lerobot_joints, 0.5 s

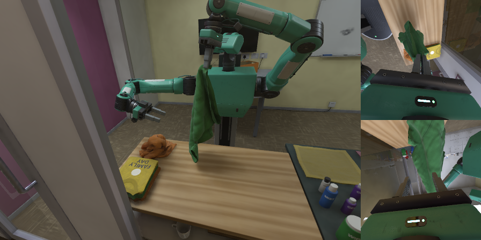R joints 101 78 -95 104 -18 67 -77, 514 -294 1086, 0 95 -30, -100 0 0, 60. L joints 136 9 -86 77 -55 98 -34, 476 -73 1319, 20 -14 -97, 92 -31 23, 4. Torso joints 542. Base. Camera 1183 34 1458, -83 -28 -48, -28 96 -7
{"right_j1.pos": 100.9, "right_j2.pos": 77.9, "right_j3.pos": -95.2, "right_j4.pos": 104.4, "right_j5.pos": -18.1, "right_j6.pos": 66.5, "right_j7.pos": -76.9, "right_grip.pos": 55, "left_j1.pos": 136.5, "left_j2.pos": 9.1, "left_j3.pos": -85.8, "left_j4.pos": 77.4, "left_j5.pos": -55.3, "left_j6.pos": 97.9, "left_j7.pos": -33.5, "left_grip.pos": 3, "t1.pos": 542.1, "forward.pos": 0.0, "left.pos": 0.0, "turn_left.pos": 0.0}

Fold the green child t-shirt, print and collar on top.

{"right_j1.pos": 100.8, "right_j2.pos": 77.9, "right_j3.pos": -95.2, "right_j4.pos": 104.4, "right_j5.pos": -18.1, "right_j6.pos": 66.5, "right_j7.pos": -77.0, "right_grip.pos": 55, "left_j1.pos": 137.6, "left_j2.pos": 9.8, "left_j3.pos": -89.1, "left_j4.pos": 76.2, "left_j5.pos": -51.1, "left_j6.pos": 95.7, "left_j7.pos": -15.8, "left_grip.pos": 0, "t1.pos": 542.7, "forward.pos": 0.1, "left.pos": -0.1, "turn_left.pos": 0.0}
